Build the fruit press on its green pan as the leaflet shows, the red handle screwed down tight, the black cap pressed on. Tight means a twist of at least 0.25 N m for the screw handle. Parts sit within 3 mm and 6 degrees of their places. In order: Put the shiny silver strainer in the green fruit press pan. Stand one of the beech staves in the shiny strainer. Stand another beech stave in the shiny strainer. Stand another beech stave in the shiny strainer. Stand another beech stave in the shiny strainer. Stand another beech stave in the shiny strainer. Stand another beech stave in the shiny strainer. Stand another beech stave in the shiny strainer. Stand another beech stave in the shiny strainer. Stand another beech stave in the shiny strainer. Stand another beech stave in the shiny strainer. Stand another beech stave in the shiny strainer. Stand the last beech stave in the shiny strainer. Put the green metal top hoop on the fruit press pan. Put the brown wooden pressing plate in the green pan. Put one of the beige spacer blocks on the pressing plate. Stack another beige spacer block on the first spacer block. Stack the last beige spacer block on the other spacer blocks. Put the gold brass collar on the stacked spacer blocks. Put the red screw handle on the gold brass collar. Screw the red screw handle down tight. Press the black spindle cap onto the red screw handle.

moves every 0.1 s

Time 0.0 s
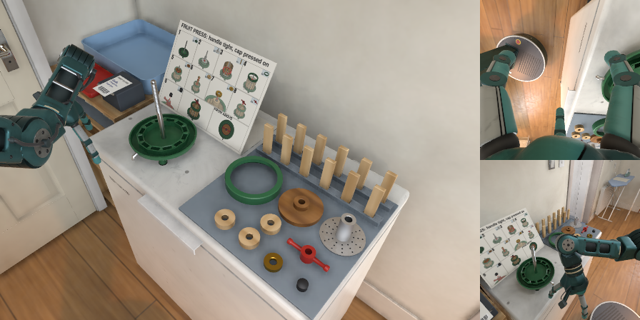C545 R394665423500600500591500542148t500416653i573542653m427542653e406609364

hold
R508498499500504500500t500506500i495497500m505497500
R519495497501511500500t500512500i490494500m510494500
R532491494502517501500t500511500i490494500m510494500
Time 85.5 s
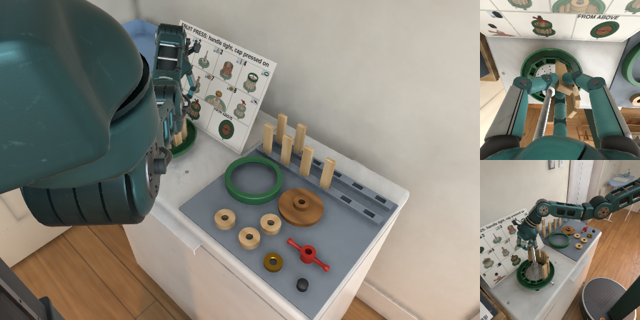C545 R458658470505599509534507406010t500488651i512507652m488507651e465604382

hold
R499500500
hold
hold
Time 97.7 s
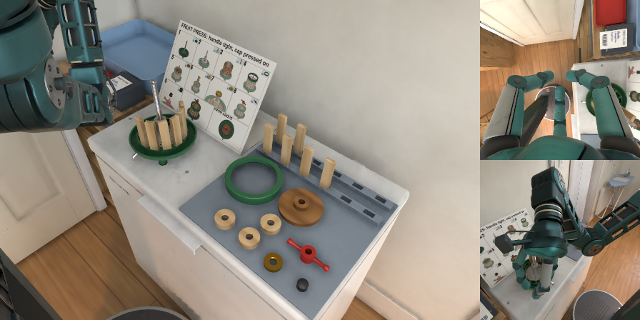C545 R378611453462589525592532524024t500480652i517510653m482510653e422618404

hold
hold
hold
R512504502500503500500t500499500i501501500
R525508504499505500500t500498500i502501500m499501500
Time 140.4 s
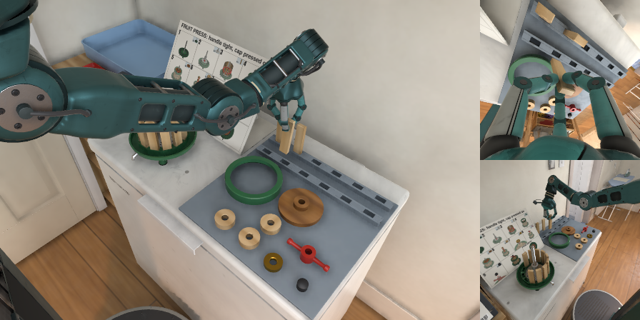C545 R532656440513599494577487437010t500488651i512507651m488507651e491606387

R446492533496495504500i492494495m508494495
R445494533497494503500t500503499i492494496
R445495534498494503500i492494496m508494496
R446495535499493502500i492494496m508494496
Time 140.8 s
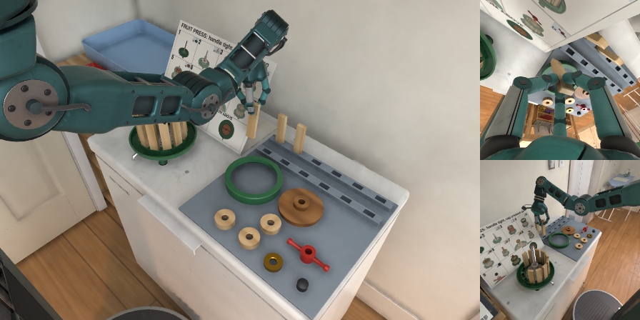C545 R509653454509599491582487445010t500488651i512507651m488507651e480607397

R446496535501492501500i492494495m508494495
R447498536502492501500i492494495m508494495
R447500537502491501500i492494495m508494495
R447500537503490500500i492494495m508494495
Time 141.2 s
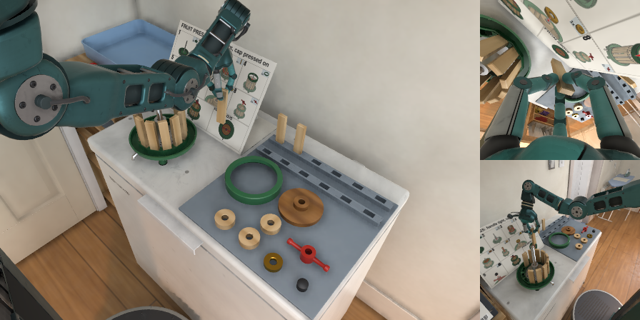C545 R486653469510599494589489456010t500488651i512507651m488507651e469606405

R447500536504490499500i492494495m508494495
R446501534504490500500i492494495m508494495
R446502531503490500500i492494495m508493495
R449503523503491500500i492494495m508493495
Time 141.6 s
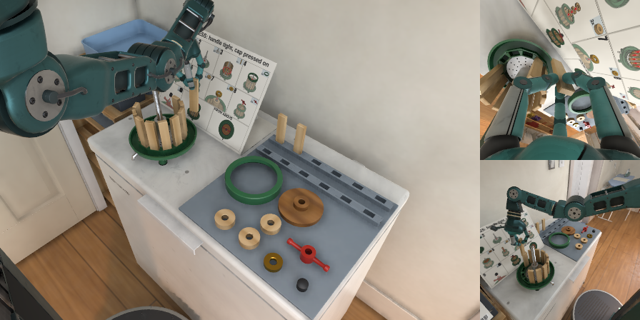C545 R463653483511599500594490469010t500488651i512507651m488507651e457600413

R454503516502492500500i492494495m508493495
R463505506501493500500i492493495m508493495
R472504500499494500500i492493495m508493495
R480506494498496501500i492493495m508493495
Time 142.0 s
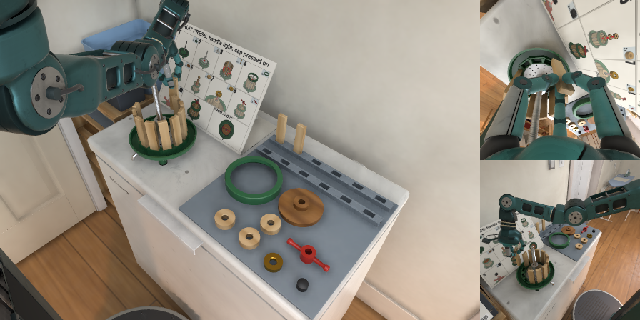C545 R448655485511599501597489478010t500488651i512507651m488507651e448600416

R485506491498497501500i492493495m508493495
R489507488498497501500i493493495m508493495
R493505489498498501500i493493495m508493495
R496504492i493493495m508493495
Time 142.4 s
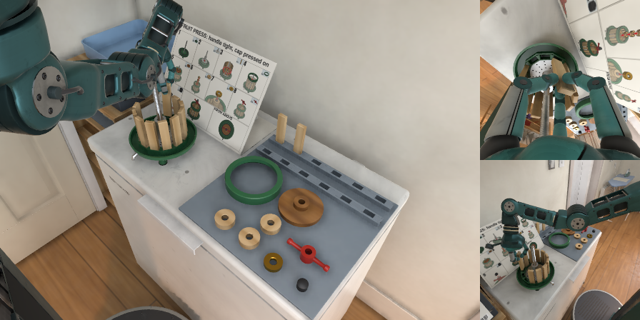C545 R444658481510600499598490481010t500488651i512507651m488507651e445605413

R498502496499500500500i493493495m508493495
Ri493493495m508493495
R500500500i493493495m508493495
Ri493493495m508493495
Ri493493496m508492495
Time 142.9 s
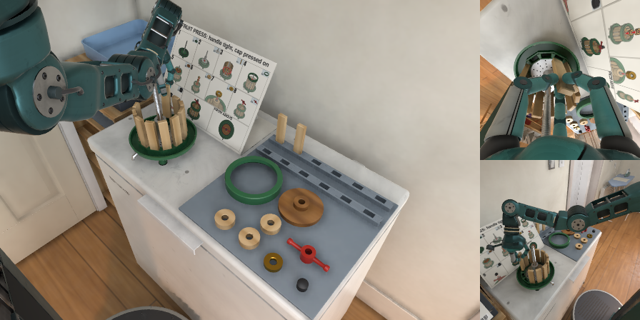C545 R443658480510599498598490481010t500488651i512507651m488507651e445606413

Ri493493496m508492495
R503502501500499500500i493493496m508492495
R506506503500498500500i492493495m508492495
R506509503i493493495m508492495
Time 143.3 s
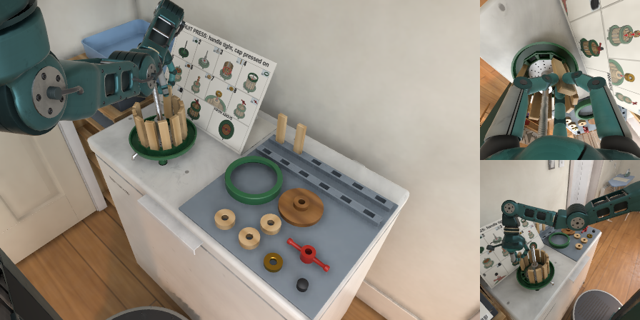C545 R445660481510599498598490483010t500488651i512507651m488507651e446605414

R502510501i493493495m508492495
R499511499i493493495m508492495
R496511498i493493496m508492495
R495510497i493493496m508492495
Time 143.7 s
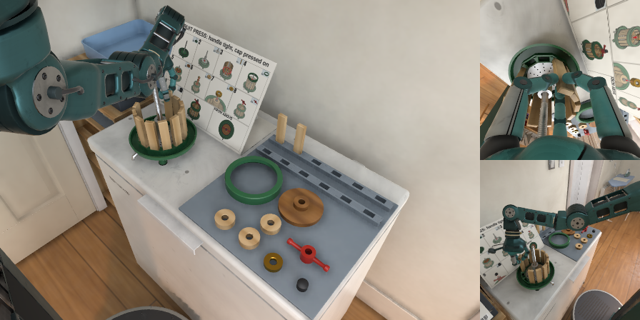C545 R444665480510599498598490483010t500488651i512507651m488507651e446605413

R495508497i493493496m508492495
R497505498i493493496m508492495
R498503499i493493496m508492495
Ri493493496m508492495
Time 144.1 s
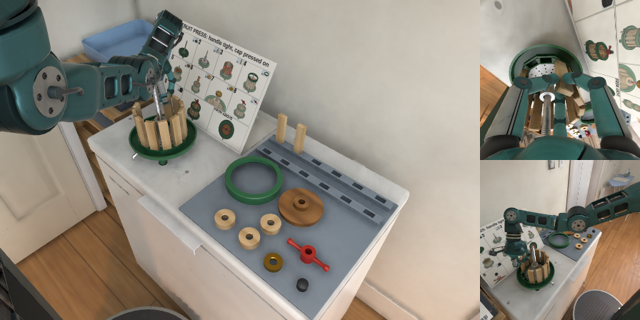C545 R443667480510599498598490483009t500488651i512507651m488507651e445607412

Ri493493496m508492495
Ri493493496m508492495
Ri493492496m508492495
Ri493492496m508492495
Ri493492496m508492495
Rt500501500i497496498m504496498
Rt500500499i500500499m501500500
R500499499t500499500i501500500m499500500
Rt500498500i501501500m499501500
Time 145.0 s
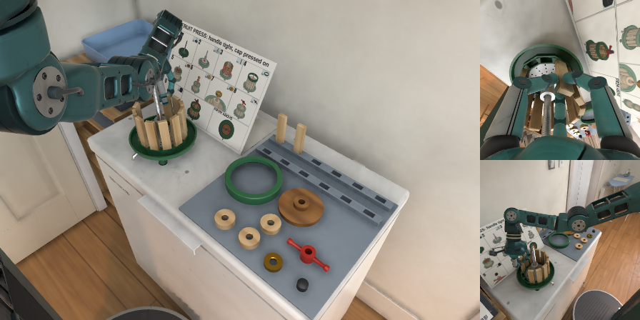C545 R443666480510599498598490483012t500488651i513507651m487508652e445607412

R500493500t500497500i501501500m498501499
R500483501t500497500i502501500m498501499
R501478501t500495500i504502500m496502500
R502479500500501500500t500494501i504502501
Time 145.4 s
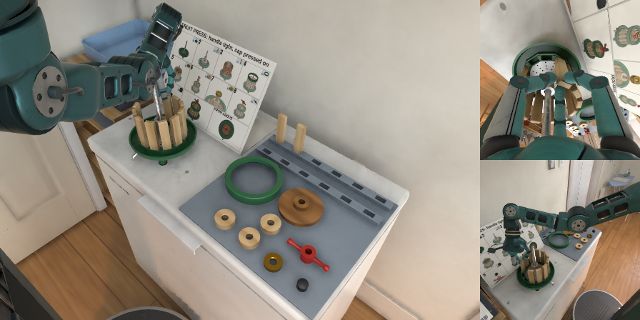C545 R443661480510599498598490483018t500484651i515509651m484509651e445607413

R505482500500502500500t500495501i504502501m497502501
R510483499500504500500t500497501m498501501
R519484498500507500500t500498501
R530486495500511501500
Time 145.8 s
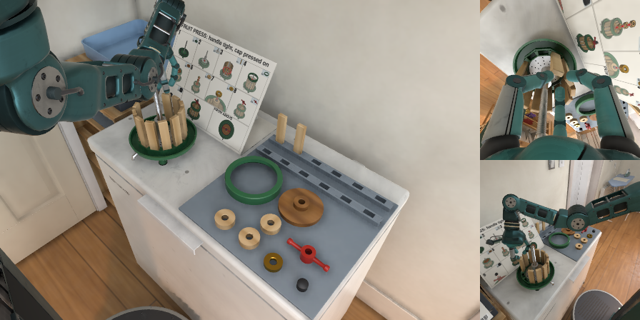C545 R447654479510599498597490477026t500479652i518511652m481511652e447606413

R541489491501516501500
R550493487501520502500
R556496484501523502500
R559498483502524501500
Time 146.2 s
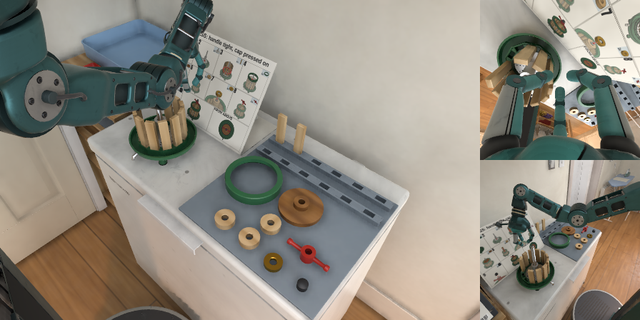C545 R467650475507600497587493451027t500478652i519511652m481511652e458609408

R559499482502524501500
R558499480502524501500
R558499479503524501500
R558500478503525500500
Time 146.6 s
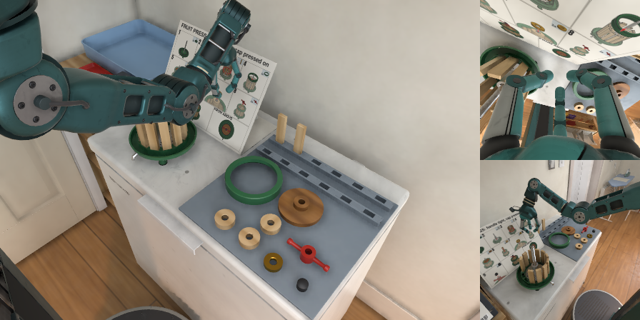C545 R492650467504600499565497424027t500478652i519511652m481511652e470612400

R557500477503525500500
R557500477503525500500
R558501478504525500500
R558502479504526500500
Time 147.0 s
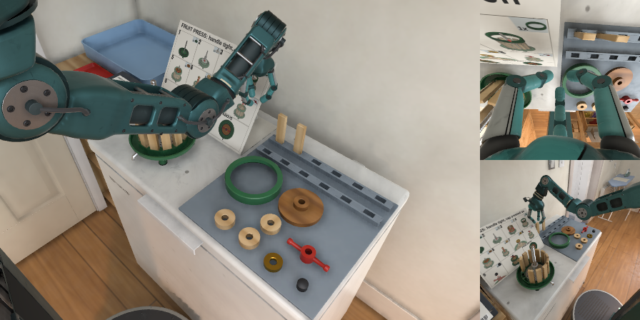C545 R517650458503600503532501405027t500478652i519511652m481511652e480613392

R557505481504526499500
R557509485504526499500
R552514488503524499500
R543519490503521499500
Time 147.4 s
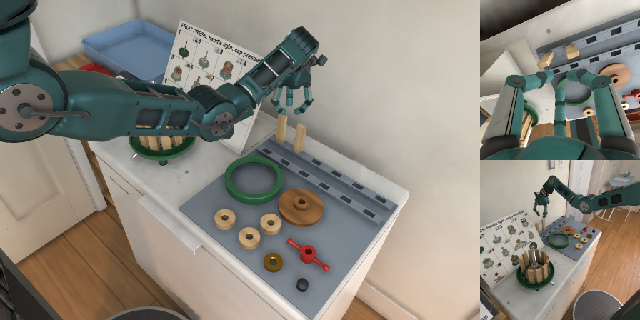C545 R541653451504600506495506400027t500478652i519511652m481511652e489609387

R529521493502515498500
R515519496502509498500
R505514499501504499500
R501509499
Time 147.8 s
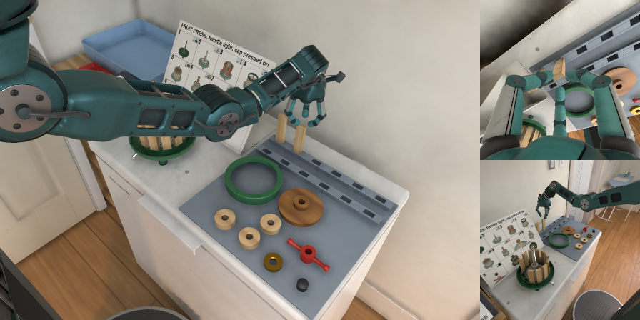C545 R549661449506600508479509403027t500478652i519511652m481511652e491608386

R501503500500500499500
hold
hold
hold
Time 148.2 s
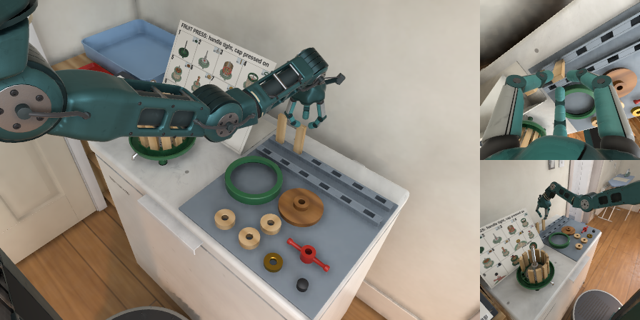C545 R550662449507599508479509403027t500478652i519511652m481511652e491608385

R500510500
R500519501
R500522501
R500519501
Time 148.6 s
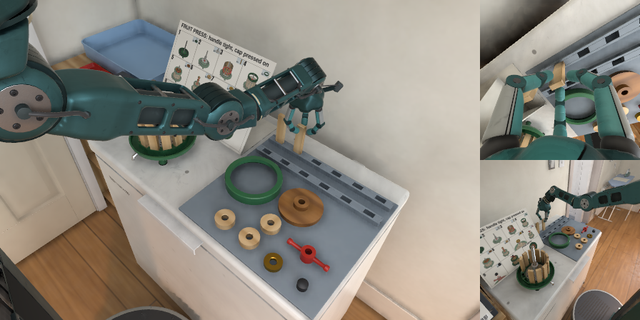C545 R550669449507599508479509403027t500478652i519511652m481511652e491607386

R500512500
R500504499
hold
Rt500503500i498499500m502499500
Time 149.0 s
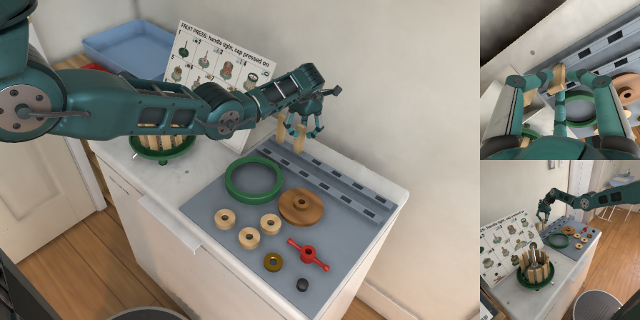C545 R550671449507599508480509403027t500478652i519511652m481511652e491607386

R500500500t500508500i493496500m507496500
Rt500505500i497498500m503498500
Rt500504499i494497498m506497498
Rt500502500i499499500m502499500
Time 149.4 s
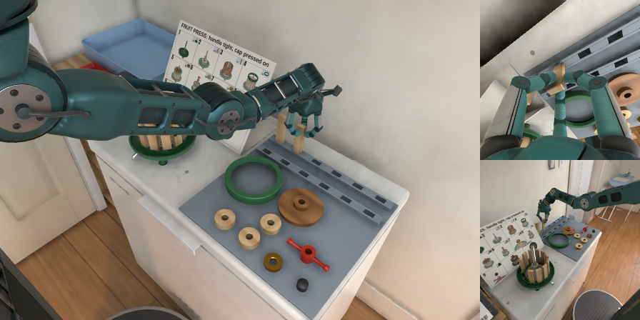C545 R550672449507599508480509403014t500484652i513508651m486508652e491607386

Rt500504500i497498500m504498500
Rt500499500i498499501m499501500
Ri497498501m499501500
Rt500504498i497498498m505497497
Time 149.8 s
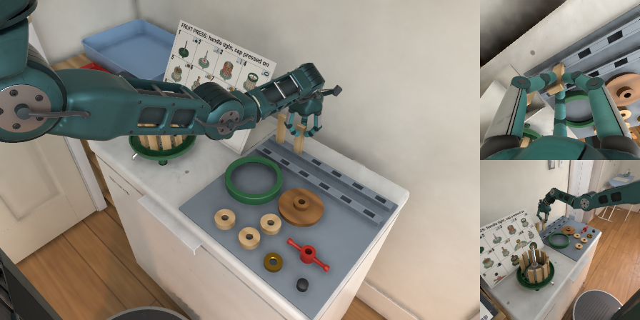C545 R550671449507599508480509403014t500484652i511506653m486508652e491607386

Rt500508497i494496496m509495496
Rt500510496i491495494m512493494
R500498500t500506498i495497497m508496497
R500489500
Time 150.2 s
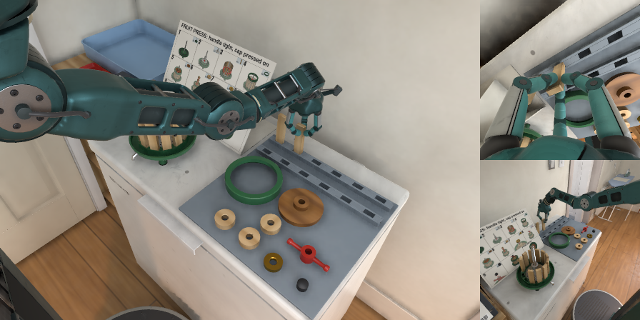C545 R550671449507599508480509403009t500486652i510506651m487507652e491607386

R500479500i496498498
R498475500500499500500
R493475501499497501500
R482475501498493502500
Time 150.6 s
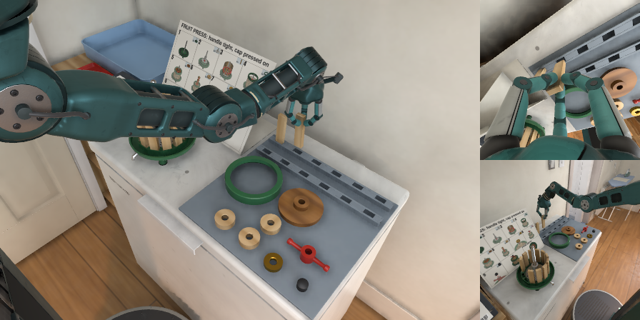C545 R547660449506600507483508402010t500486652i510506651m487507652e490609386

R470475500498489502500
R456477501497484502500t500507497m508496496
R446479504497481502500i495497497m510495495
R441482508497480502500t500508496i494497496m511494494
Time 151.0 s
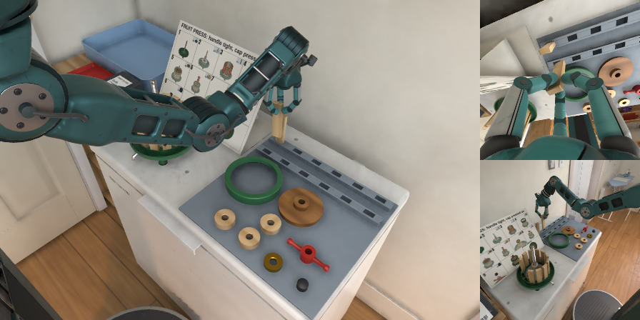C545 R528651450503600505506505400009t500487652i510506651m488507652e484615386

R440486513498480502500t500509496i493496496
R440490520498480502500m511494494
R441494525499480502500i494497497
R443498530500480501500t500507497i496498498m510495495
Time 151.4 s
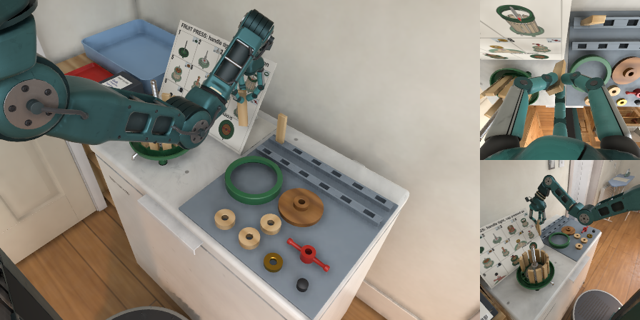C545 R503647458500600504534504406009t500487652i509505651m488507652e475619391

R446501534501481500500t500506497i497499499m509496496
R447502536501481500500m508496496
R447502537502481500500
R448503536502481500500
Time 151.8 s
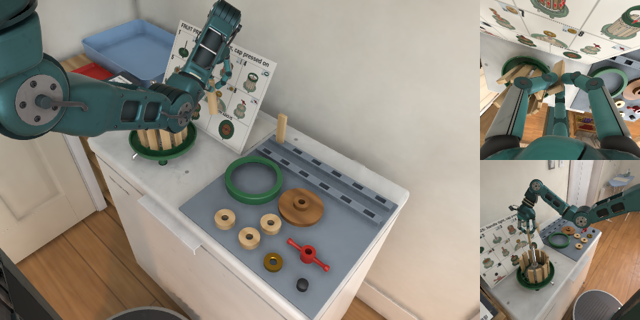C545 R480648473500600505559504419009t500487652i510506651m488507652e465616400

R448503535502481500500t500507497i496498498m510496495
R447503533502481499500t500508496i495497497m511495494
R445504530503481499500t500509495i494497496m512494493
R445504524502481499500i494497497m512494494
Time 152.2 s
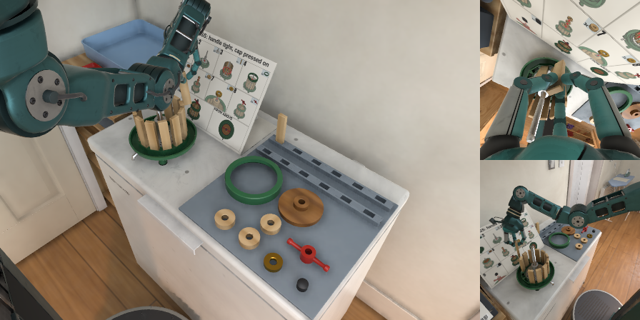C545 R457650487499600508579505439009t500487652i509505651m488507652e455609409

R448504517501481499500m512495493
R453505507500482500500i495498498m512495494
R459506497499484500500m512495494
R463508485497484500500m512495494
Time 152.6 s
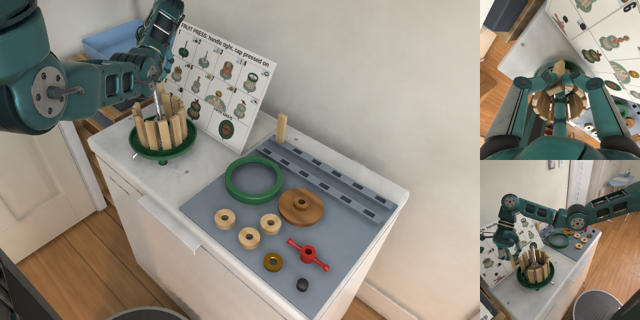C545 R438652488499600506592504461009t500487652i510506651m488507652e446605413

R466509477495483500500m512495493
R475510476495486500500m512495493
R486509478496490500500m512495494
R496508482497494500500m512495494
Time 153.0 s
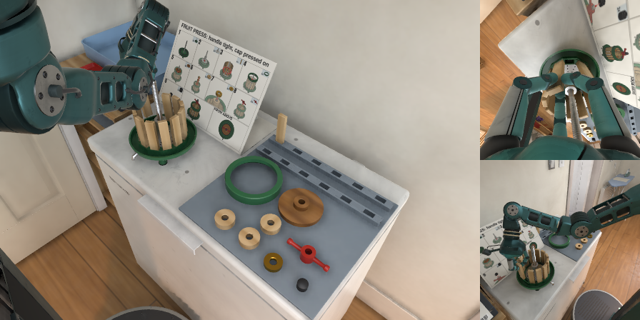C545 R429656478499600500598501479009t500487652i510506651m488507652e441611410

R502506487498496500500m512495494
R504504492m512495494
R503502496m513495494
Ri495498498m513495494
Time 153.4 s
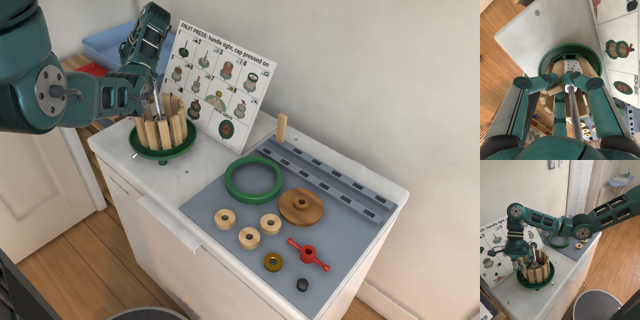C545 R430658475499600499598501481009t500487652i510506651m488507652e441614408

Rm513495493
Rm513495493
Rm513495493
R500500500m513495493
R498503501m513495493
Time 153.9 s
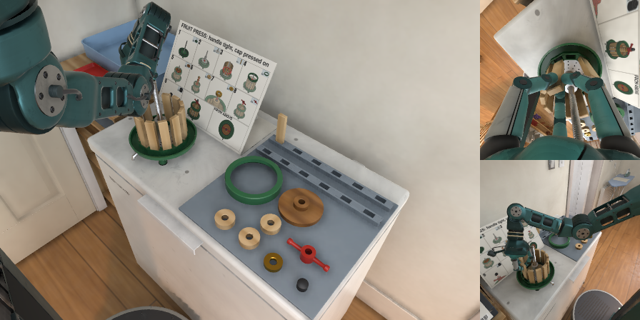C545 R430658475499600499598501481009t500487652i510506651m488507652e441614408

R497507501m513495493
R498509501m513495493
R499510501m513495493
R501510500m513495493
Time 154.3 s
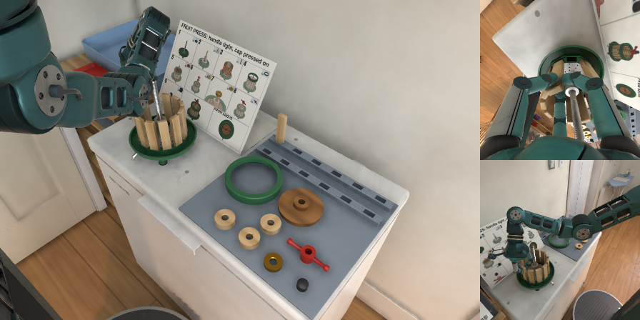C545 R429661476499600499598501481009t500487652i510506651m488507652e441614408

R502510499m513496493
R503510499m513496493
R503509499m513496493
R503506499m513496493
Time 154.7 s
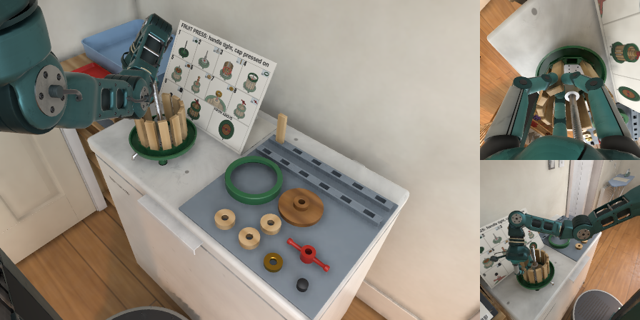C545 R430666475499600499598501481009t500487652i510506651m488507652e441615407

Ri495498497m513496493
Ri495498497m514496493
R500501500m514496493
Rm514496493
Rm514496493
Rt500507497i496498498m510497495
Rt500502499i499499499m504499498
R500500500t500499500i501500500m499500500
Rt500499500i501501500
R500497500t500498500i502501500m499501500
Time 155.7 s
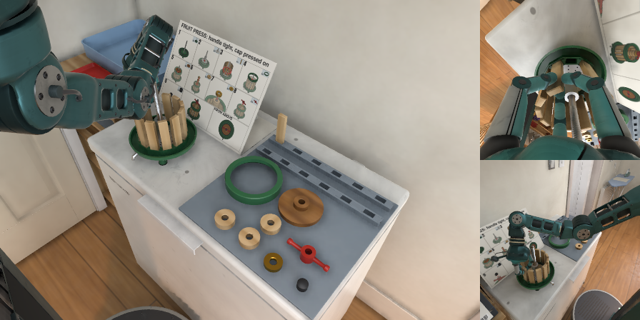C545 R430666475499600499598501481012t500485652i510506651m486508652e441615407

R500488500t500498500i502501500m498501500
R500479500i502501500
R500477501t500495500i506503501m496503500
R500479504500501500500t500495500i506504501
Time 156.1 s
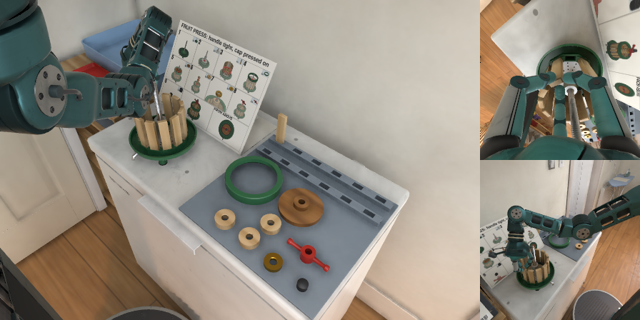C545 R430659475499600499598501481017t500482652i513508651m484509652e441614408

R502479511500504500500
R505479516500508499500t500498500i503502500m498501500
R512481517500511499500i502501500
R521485515500513500500
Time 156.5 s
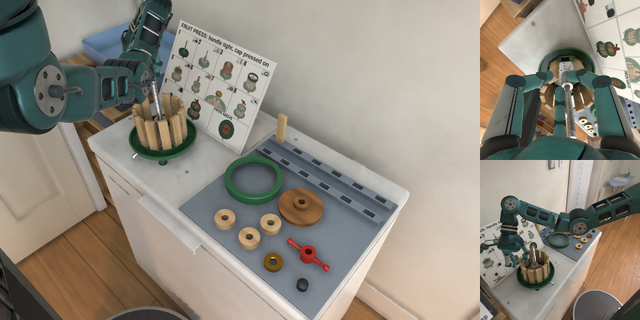C545 R433651481500600499596500471027t500478652i518511652m481511652e442607413

R534488509501516500500
R544491502501518500500
R554495494501520501500
R560497487501522501500
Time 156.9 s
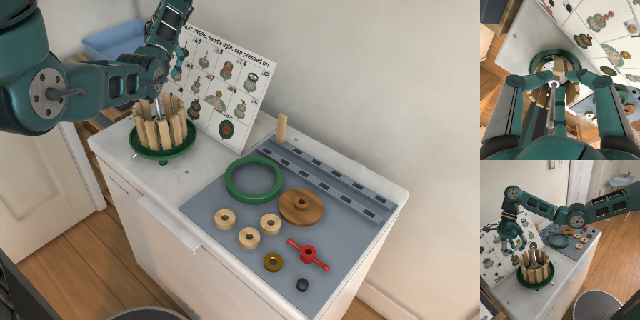C545 R450647483499600500585501448027t500478652i519511652m481511652e451606412

R562499482501522500500
R561501479501522500500
R561501477502521500500
R561500476502521500500
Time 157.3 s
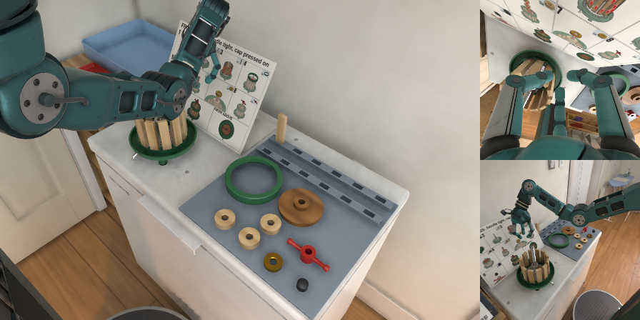C545 R476647475498600503564503423027t500478652i519511652m481511652e463612403

R560501474501522500500
R559501473501522500500
R559501473502522500500
R559501474502522499500
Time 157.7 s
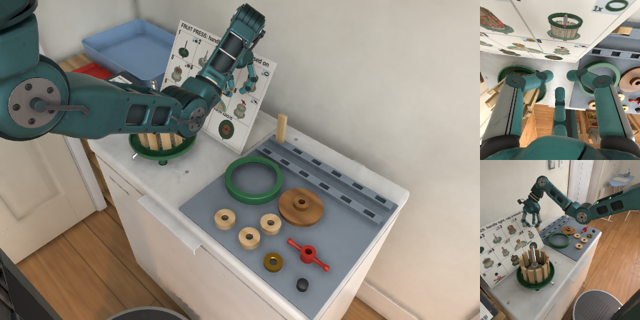C545 R502647464499600506536506407027t500478652i519511652m481511652e474615395

R557503475502523499500
R554505479502523499500
R548509487501521498500
R541512497501518498500
